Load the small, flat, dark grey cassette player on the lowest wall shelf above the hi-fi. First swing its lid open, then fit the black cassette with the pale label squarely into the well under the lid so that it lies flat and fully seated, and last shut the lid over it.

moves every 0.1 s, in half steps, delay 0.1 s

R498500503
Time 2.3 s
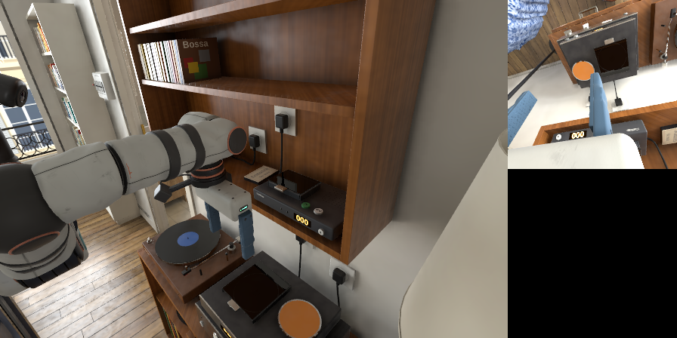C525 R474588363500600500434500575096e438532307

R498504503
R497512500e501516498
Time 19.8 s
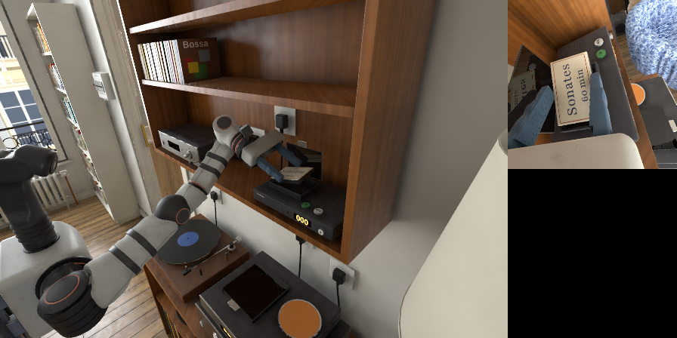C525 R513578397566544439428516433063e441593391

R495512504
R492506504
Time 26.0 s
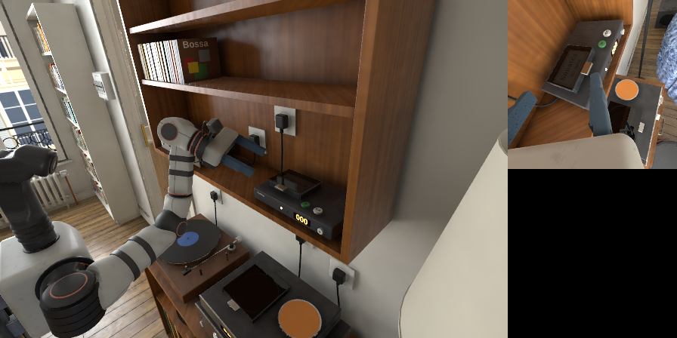C525 R495571395586547478471509405096e434609398

hold
hold
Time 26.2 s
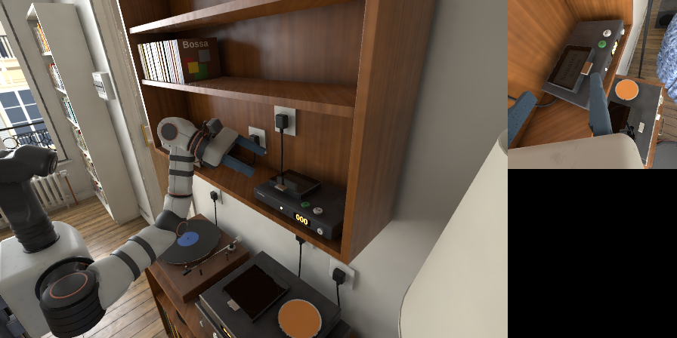C525 R495571395586547478471509405096e434609398

done
